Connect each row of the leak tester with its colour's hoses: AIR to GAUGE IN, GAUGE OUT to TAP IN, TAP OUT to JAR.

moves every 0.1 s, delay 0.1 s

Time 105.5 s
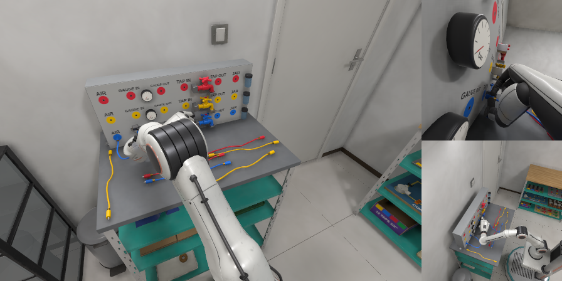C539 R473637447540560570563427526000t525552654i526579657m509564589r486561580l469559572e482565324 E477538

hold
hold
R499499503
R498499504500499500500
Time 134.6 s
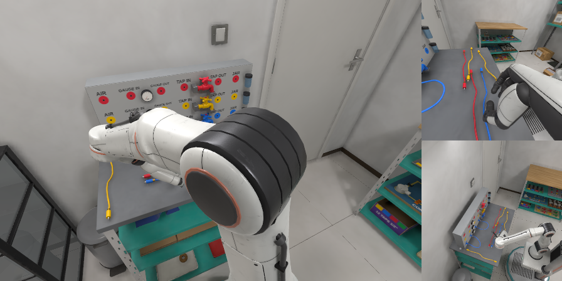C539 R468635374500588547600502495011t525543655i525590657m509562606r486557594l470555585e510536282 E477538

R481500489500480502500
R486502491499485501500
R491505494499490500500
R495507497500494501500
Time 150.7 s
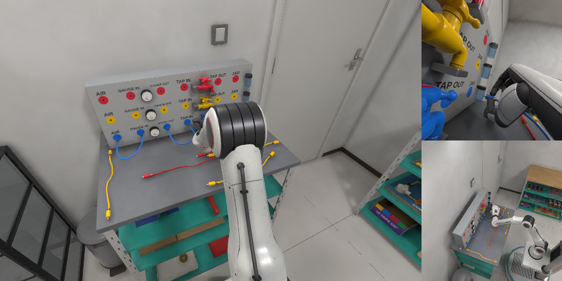C539 R534637462540561569562427528000t526551654i526579657m509564589r485561580l468560572e509557328 E477538

R492500516500500500500r500500499
R494500513
R496499510t501515493i503485492
R498498506m500500499
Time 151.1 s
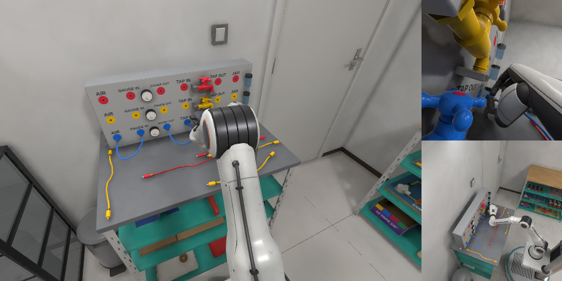C539 R531637469540561568562427529000t526551654i526578657m509564589r485561580l468560572e508561332 E477538

R499499503t501513494i502488494r500501499l501500500
R499499502
R499499502
R499499502
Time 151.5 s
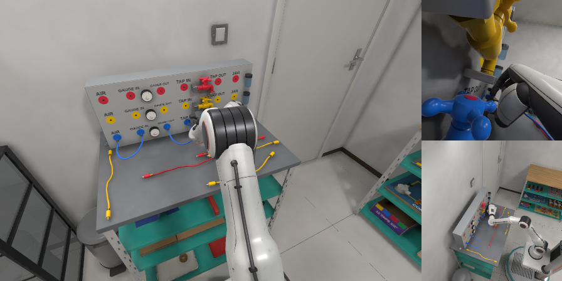C539 R530637471540561569562427529000t526551654i526578657m509564588r485562579l468560572e508562333 E477538

R499499502501501500500
R499500501502502501500t502515493i503485492
R498501501502502501500t502518491i503483490
R498500501502502501500t503521489i504481488
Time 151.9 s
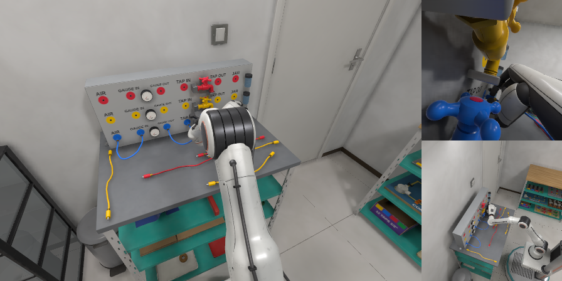C539 R530637471541560569563427526000t526551654i526578657m509564588r486562579l469560572e507563334 E477538

Rt503523488i502477486
R497501500501501500500t505525486i499475482
Rt507526485i504474482
R500499500500500500500t507525486i505475484
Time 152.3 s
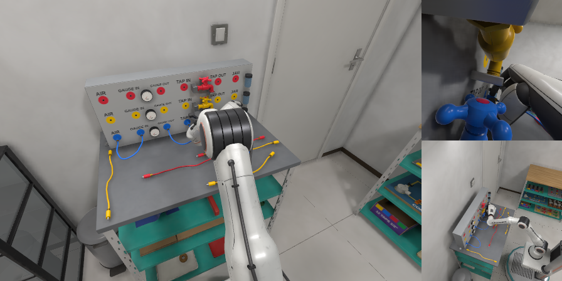C539 R530637472542559569565427523000t523552654i526579658m509564588r486562579l469560572e506564335 E477538

R500499500
Rt507526485i505474483
R500500501
R499500503501501500500i505474482
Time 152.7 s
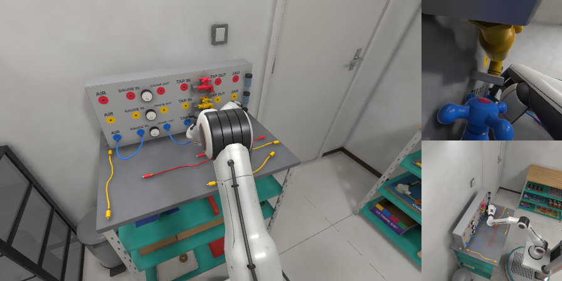C539 R530637472542559569565427523000t523552654i527579658m509564588r486562579l469560572e506564335 E477538

R497500504502501501500
R496500505502501501500
R496500506501502501500
R496501507502502501500
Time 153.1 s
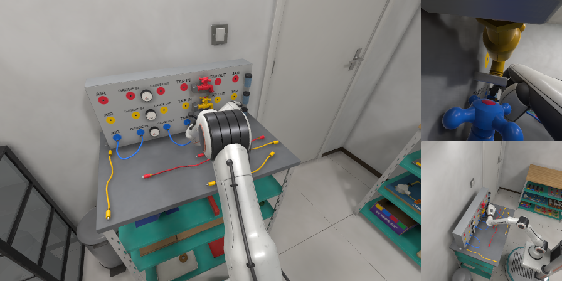C539 R529638473542558570566428520000t523552654i526579657m509564588r486562579l469560572e505566337 E477538

R496500508500499499500t505525486
R497498508496496497500
R497497507496496498500
hold
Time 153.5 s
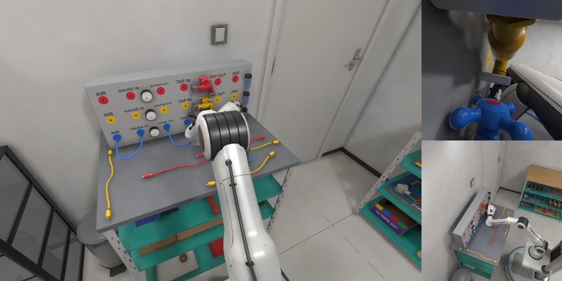C539 R529637474542559569565427522000t522552654i526579657m509564588r486562579l469560572e506565337 E477538

hold
R496500506499499499500
R497499505
R499498501497497498500
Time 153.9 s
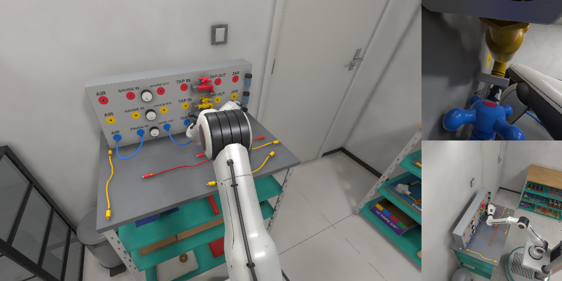C539 R529637474541559569564427524000t522552654i526579657m509564588r486562579l469560572e506565336 E477538

R501498498496496498500t504517492i503482490
R501499498t501504498i501495498
Rt499499500i499501500
R499500499t499498499
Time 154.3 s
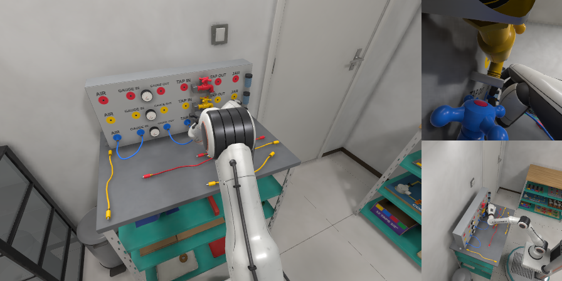C539 R530637473540561569562427528000t522552654i527579658m509564588r486562579l469560572e507563334 E477538

Rt499497500i499502500
Ri499502500
Ri500502499
Rt500501500i500502499
Rt500501500
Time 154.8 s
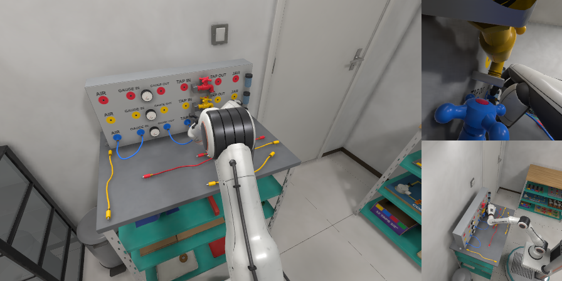C539 R530637472540561568562427529003t521549654i526583657m509564588r486562579l469560572e507563334 E477538

Rm500499502r500499501l500499501
R501499498501499501500t501500500i499501500m500499508r500497504l501498505
R502500494505497503500t502499500m500497510r500497509l501498504
R504501491509496506500m500498510r500499507l501498507
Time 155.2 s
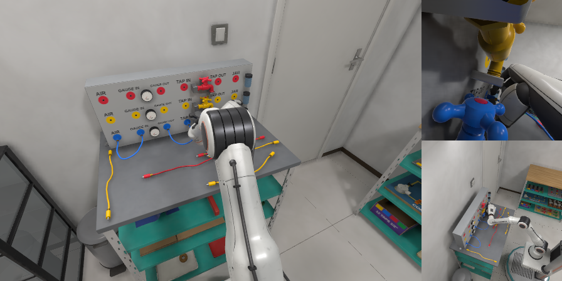C539 R530637472539560570563427528002t522550654i525584657m509563594r486559582l469558575e508562333 E477538

R504501490511496507500m500498506r500499504l500499505
R504501491509496505500t501500500m500500503r500500503l500500504
R502501494505497503500m500500503r500500503l501500502
Rm500501503r500500503l501500502
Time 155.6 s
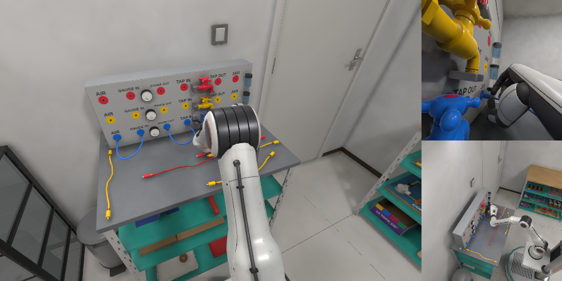C539 R531638469529553579567429523002t524549654i525585657m509560602r486558589l469557581e510560332 E477538

R501499499501500500500r500500503l501500502
R501499499m500501502l500500502
Rr500499502l501499501
Rl501499501
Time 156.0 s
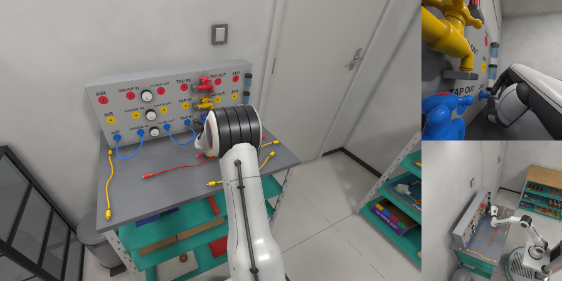C539 R531638469529552580567429522002t524549654i525585657m509561605r486558593l469556584e510560332 E477538

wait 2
R502499501
R503499503
R503499502
hold
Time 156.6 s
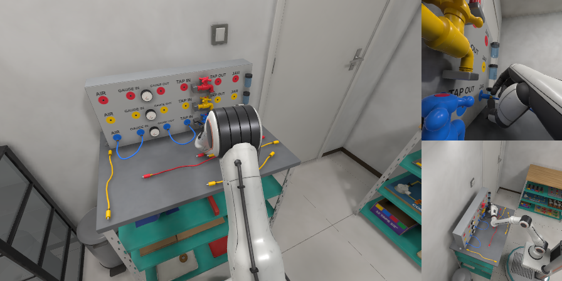C539 R532638470529552580567429522002t524549654i525585657m509561605r486557594l470555584e510561332 E477538

hold
R500499499t500505500i500495500
hold
Ri501495500
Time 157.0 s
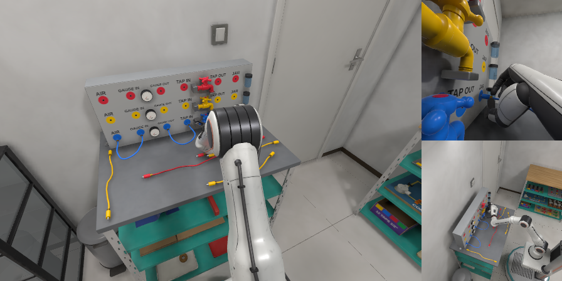C539 R532638470529552580567429522000t524552654i526581657m509561605r486557594l470555584e510561332 E477538

Rt500498500i501494500m499501501
Rt501503498i501495497m499501500
Rt502514493i502487492m500500496r500500496l500501497
Rt504524487i504480486l501500496
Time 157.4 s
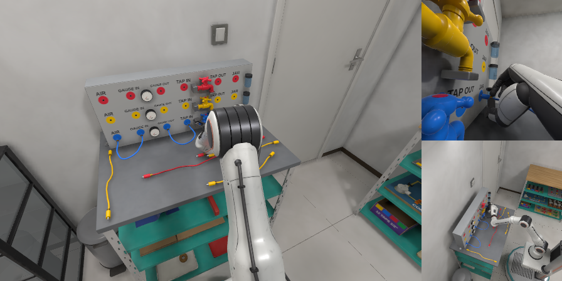C539 R532638470529552580567429522000t524552654i526578656m509562604r486557593l470556584e510561332 E477538

Rt504527485i505476484m500500495r500500496l501501496
R499498499t504527485m500500495r500500496l501501496
R498498499r500500496
R496498501t504527484i505475483m500500496r500501496l500501497
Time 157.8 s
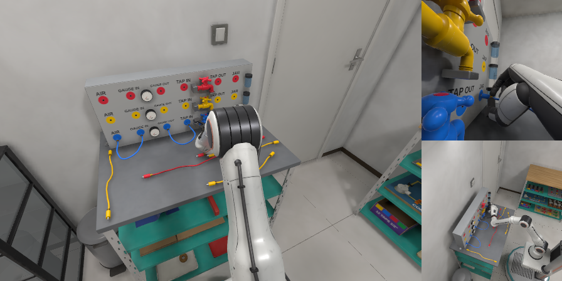C539 R532638470529552580567429522000t524553655i526578657m509562598r486557587l470557578e510561332 E477538

R496499503t504527484m500500496r500501496l500501497
R496500505
R496500508t505527484m500500496r500501496l500501497
R495500508
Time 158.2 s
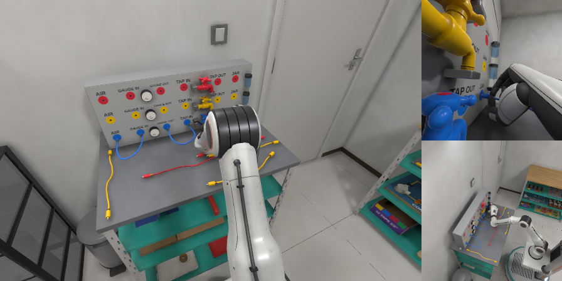C539 R531638471529552580568430521000t523554655i526579657m509562593r486558583l470558575e509562334 E477538

R494499508m500501497r499501497l500501498
R494499508
Rm500502498r499502499
hold
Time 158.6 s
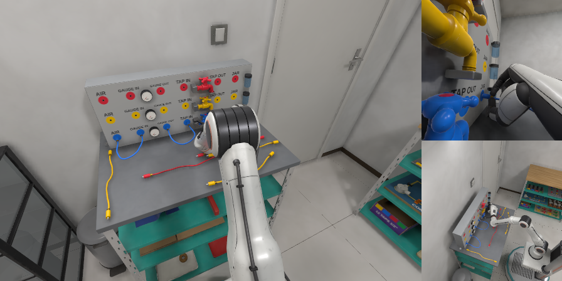C539 R531638471529552580568430521000t523554654i526579657m509563590r486559580l469559573e509562334 E477538

hold
R493498506
R491496506
R490496506
R490497507
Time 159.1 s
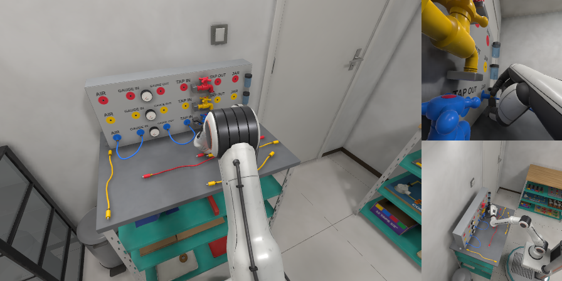C539 R530638471529552580568430521000t522554655i526579657m509564589r485560580l469559573e509562334 E477538

R491497508
R491498509
R492499510
R493500510
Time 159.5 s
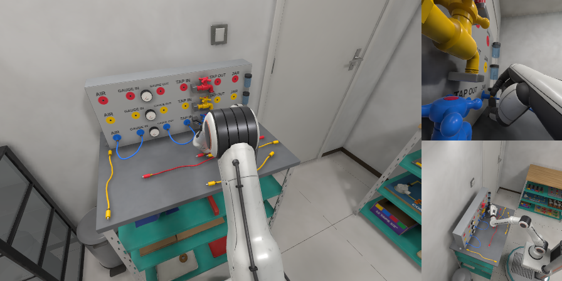C539 R530638471530552580568430521000t522554655i526579657m509564589r485560580l469559573e509562334 E477538

hold
R493500510
hold
hold
R497500504t506524486i505477485m500500501
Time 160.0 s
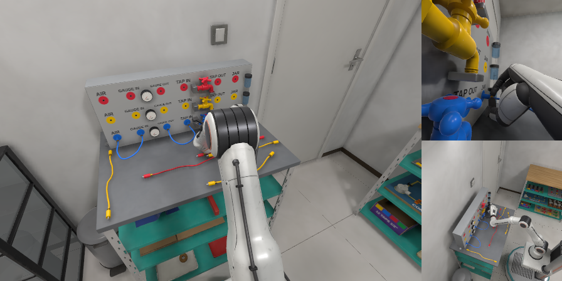C539 R530638472529552580568430521000t522554654i526579657m509564589r485560580l469559573e509562334 E477538

R500499498t504514492i503486492m500500503r500499505l501498505
R500499497t503500498i500501498m500499508r500497511l502496507
Rt502495500i499506500m500498509r500499508l501498506
Rt502494500i499507500r500499504
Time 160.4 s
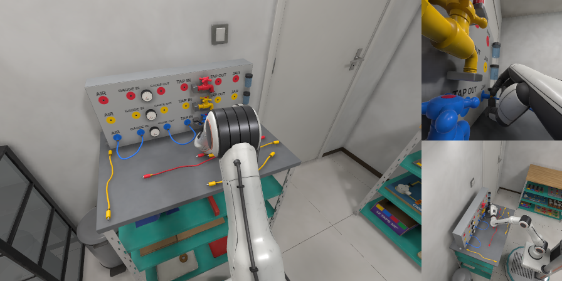C539 R531638470529552580567429522000t524553654i526581656m509562596r486558589l470556579e510561333 E477538

Ri499506501m500500503r500500503l500500502
Rt500499500i500501500m500500503l500500502
R501499498m500500503r500500503l500500502
R499496493m499500503r500500502l501500503
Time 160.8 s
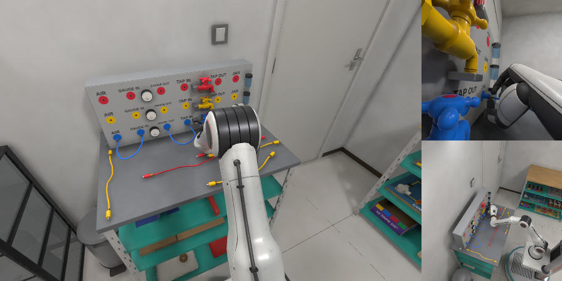C539 R530638470529552580567429522004t525548654i525586656m509562601r486558592l469556582e510561333 E477538

R497490486m499500503r500499502l501500502
R495481476m500500503
R493474470499500500500t500496500i500503500m500500503l500499501
R492470469494499500500t500495500i499504500
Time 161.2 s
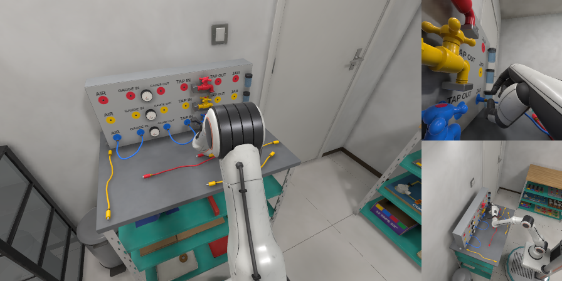C539 R528631461529552580567429522005t525548654i525586656m509562605r486557594l470556584e510554324 E477538

R491471472488497500500
R491479481479494499500l501500500
R490490491472490498500
R491498495471488499500
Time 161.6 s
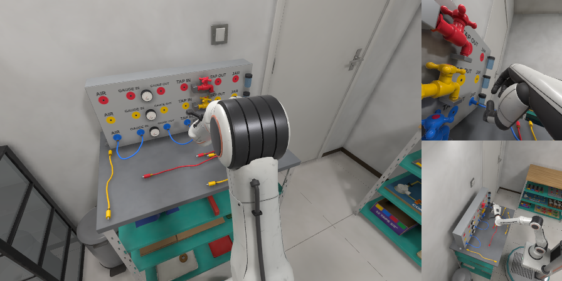C539 R524624453524572565563438547011t525544654i525589657m509562605r486557594l470555585e513543308 E477538

R492501495473487500500
R494503494477488500500
R496504494480488500500
R497506494481487500500
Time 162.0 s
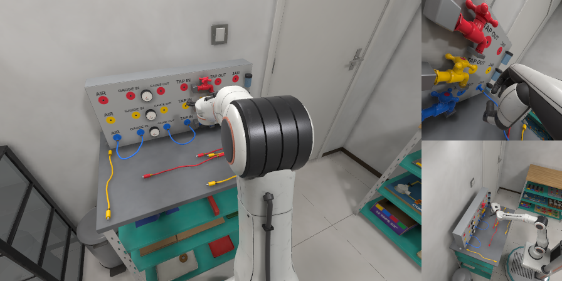C539 R520626449515591539551459576011t525543654i525589657m509562606r486557594l470555585e517541302 E477538

R498508494482487500500
R499510493484488501500
R498511492486487501500
R499512492487486501500
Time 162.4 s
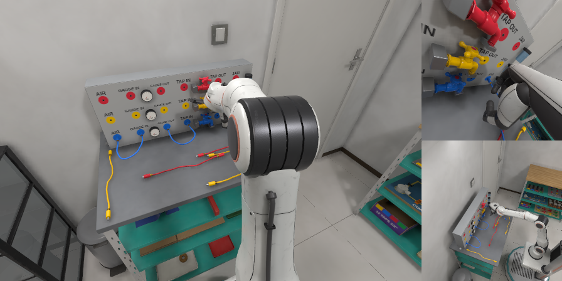C539 R519631446509598519535479591011t525543654i525589657m509562606r486557594l470555585e519541303 E477538

R499512491487486502500
R501512491487486503500
R502510490488485503500
R503508489489484503500
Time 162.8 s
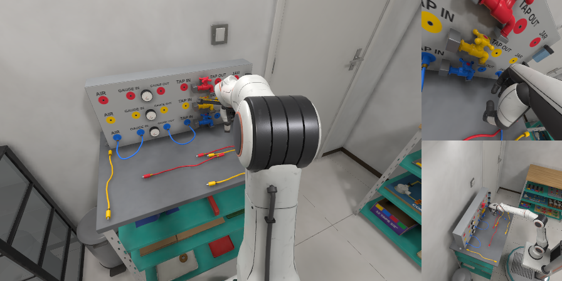C539 R519636442504600502514497599011t525543654i525589657m509562606r486557594l470555585e521542307 E477538

R504505488489483504500
R505502487489482506500
R506499486489481507500
R507498483490479508500
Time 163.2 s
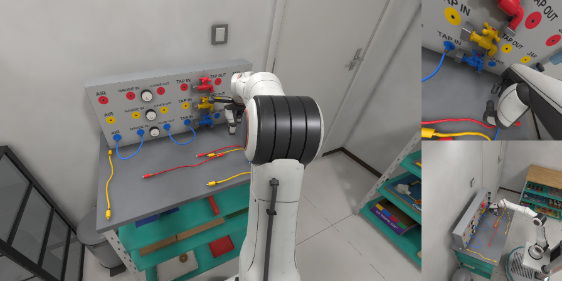C539 R520637436500599487487512598011t525544654i525589657m509562606r486557594l470555585e525544311 E477538

R508496482491477510500
R510496480491476512500
R512497477491473514500
R513499475491472515500
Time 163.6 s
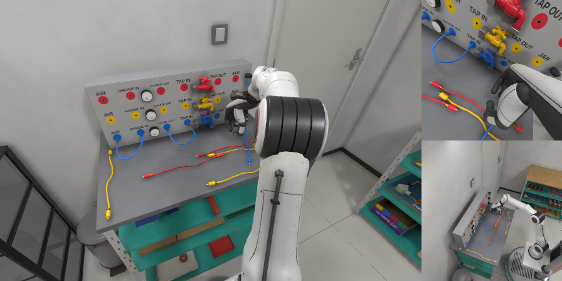C539 R524635428492596475450518585011t525544654i525589657m509562606r486557594l470555585e531549318 E477538

R514501473491471516500
R513503472492472516500
R512504473492474515500
R510504476493478512500
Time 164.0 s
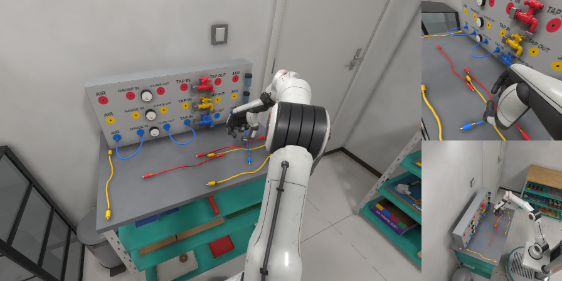C539 R529636416485591462417509555011t525544654i525589657m509562606r486557594l470555585e540558328 E477538

R507505480494482510500
R504507485495486508500
R502509490496491506500
R501508493496495504500
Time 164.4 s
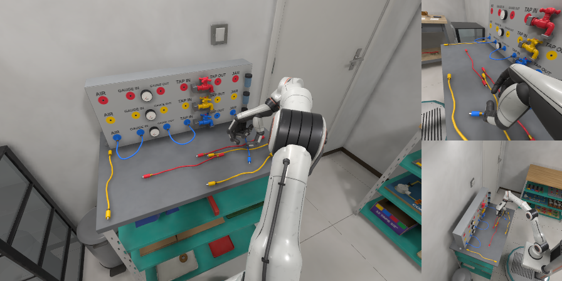C539 R531638410483588455407500536011t525544654i525589657m509562606r486557594l470555585e543565334 E477538

R500504495
R500502497
hold
hold
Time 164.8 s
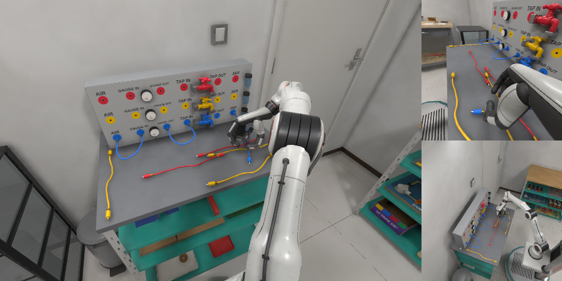C539 R531640409482586453406500534011t525544654i525589657m509562606r486557594l470555585e544566336 E477538

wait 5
R499499499
hold
R499499498
hold
hold
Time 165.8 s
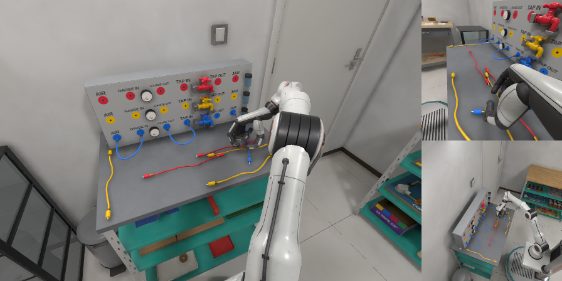C539 R531640409482586453406500534011t525544654i525589657m509562606r486557594l470555585e544566335 E477538

R505502491502493500500
R509506483504485500500
R511509480504483499500
R511509481503484499500
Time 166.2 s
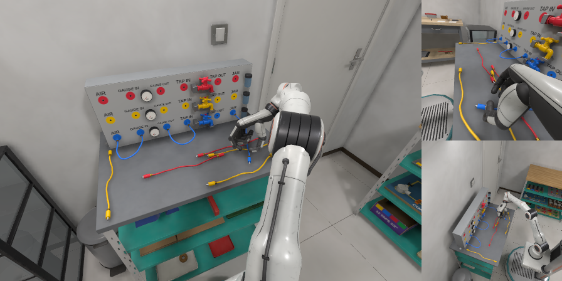C539 R535643404490589455402499518011t525544654i525589657m509562606r486557594l470555585e543566335 E477538

R508510486502489500500
R504511493
R501510497
R500507499
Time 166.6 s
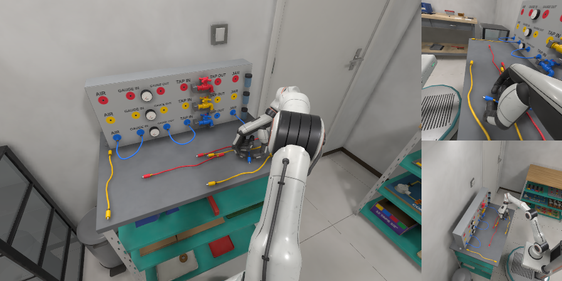C539 R537647400495589456400498509011t525544654i525589657m509562606r486557594l470555585e543566335 E477538

R500503499
hold
hold
hold
R499501499
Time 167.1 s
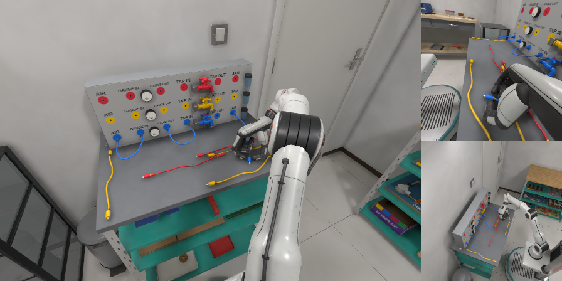C539 R538648400495589455400499509011t525544654i525589657m509562606r486557594l470555585e544566335 E477538

R499503499
R500503499
R500504499t499504500i500498500
Rt499506501i500496501
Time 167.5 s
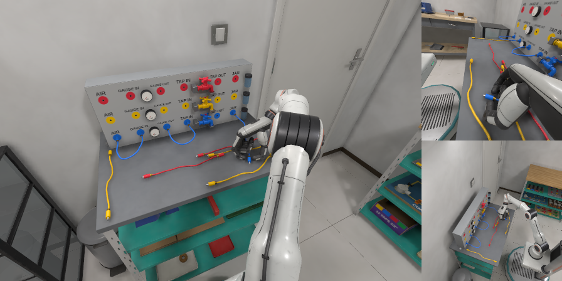C539 R537649401495589456400499509009t525544654i525589656m509562605r486557594l470555585e544567336 E477538

R500503498t499505501
Ri501496501
Rt499502500i501495500
Ri500495500
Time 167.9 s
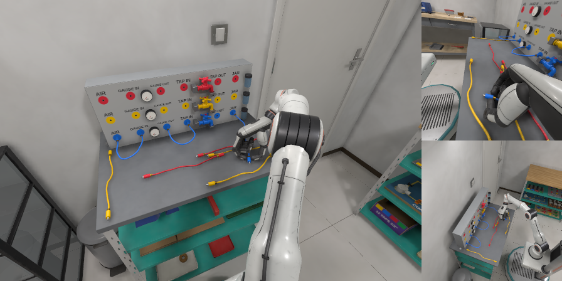C539 R537649401495590456400499509002t526549654i526583656m509562605r486557594l470555585e543566336 E477538

Rt499502500i500495500
Rt499500500i500499500
Rt500505498i501495497m500500496r500501497l500501497
Rt500510495i502491494r500500496l501500496
